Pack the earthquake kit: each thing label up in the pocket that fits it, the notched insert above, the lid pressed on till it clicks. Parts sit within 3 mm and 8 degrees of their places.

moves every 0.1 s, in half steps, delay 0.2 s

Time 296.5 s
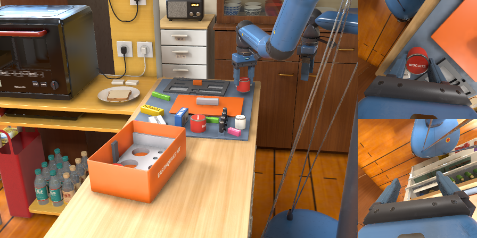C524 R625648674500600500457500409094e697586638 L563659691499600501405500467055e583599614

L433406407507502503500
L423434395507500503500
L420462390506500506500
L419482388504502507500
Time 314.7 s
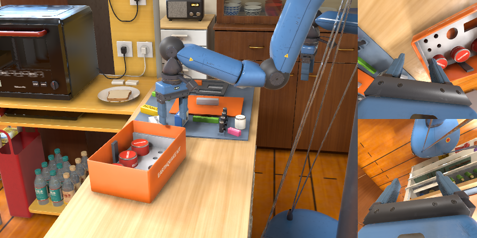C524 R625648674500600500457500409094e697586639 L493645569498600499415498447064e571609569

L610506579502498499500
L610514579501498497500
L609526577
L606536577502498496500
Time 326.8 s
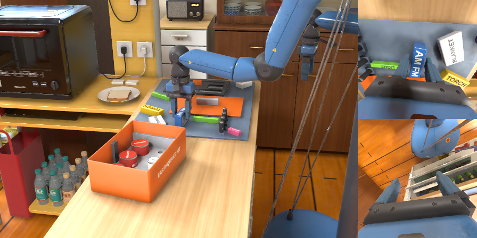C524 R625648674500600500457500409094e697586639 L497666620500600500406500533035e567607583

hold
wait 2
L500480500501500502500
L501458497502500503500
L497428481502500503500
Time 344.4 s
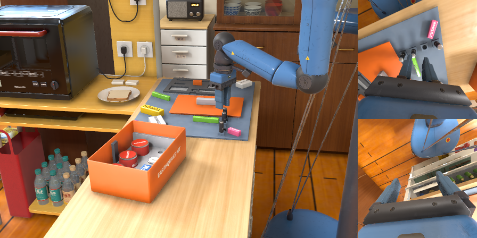C524 R625648674500600500458500409094e697586639 L535655615499600500434499425028e597612567

L499500503
hold
hold
L500500500
hold
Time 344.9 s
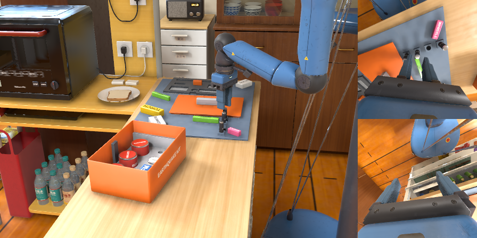C524 R625648674500600500457500409094e697586638 L536655617500600500434500425028e596612567

hold
L500512500
L500526500
L500538500502500499500
L500542500
L500534500
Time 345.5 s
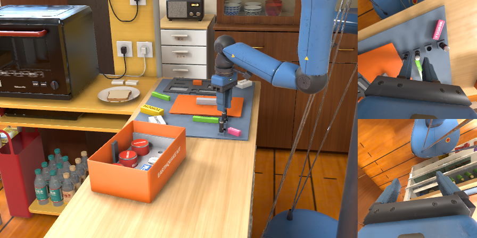C524 R625648674500600500457500409094e697586638 L536658617500600500434500425028e597612566

L500522500
L500512500
hold
hold
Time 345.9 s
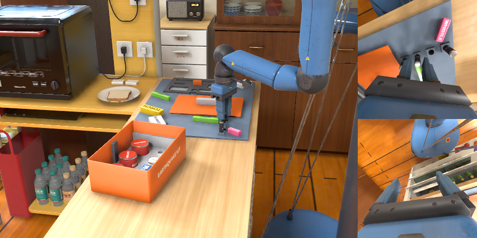C524 R625648674500600500457500409094e697586639 L536666617500600501434501425028e597612566

hold
L502498499500500500479
hold
L500500500
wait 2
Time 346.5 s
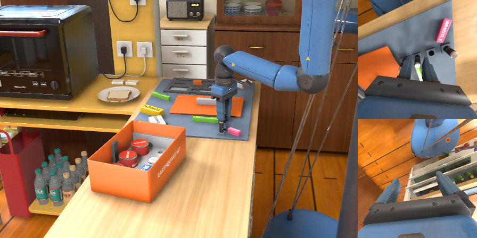C524 R625648674500600500457500409094e697586639 L536666617500600501434501425028e598612566

hold
hold
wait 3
L500482500501500502500
L501458497503500505500
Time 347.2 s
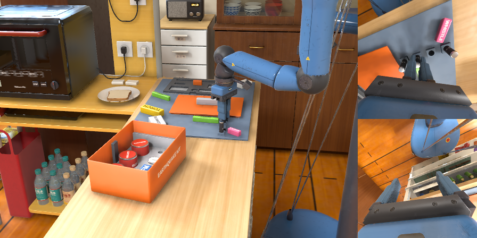C524 R625648674500600500457500409094e697586639 L536666617500600501434501425013e597612566

L497432492504502507500
L489410486504506507500
L469402467503518508500
L448408445502530511500
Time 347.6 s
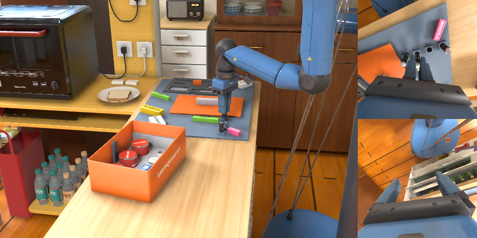C524 R625648674500600500457500409094e697586639 L535658616497600503434500425013e599612565

L428434425499540513500
L415460409493548514500
L407482403488552510500
L404496402487552506500
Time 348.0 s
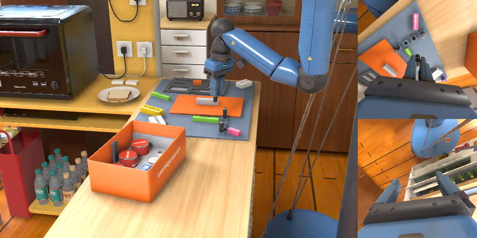C524 R625648674500600500457500409094e697586638 L525639605490599507420496441013e596612568

L405500404487552501500
L405502404486552500500
L404502402488552496500
L406502406491550494500
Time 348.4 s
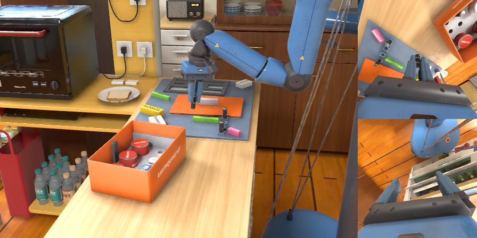C524 R625648674500600500457500409094e697586638 L505636584488599504403489477013e584611570

L419504419493544493500
L437510436496534493500
L460534459497522495500
L480560480497512495500
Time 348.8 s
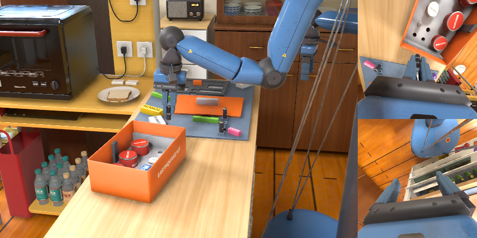C524 R625648674500600500457500409094e697586638 L487637567493600501401493510013e564607568

L494582494500504496500
L497590499500500496500
L500574500
L500548500
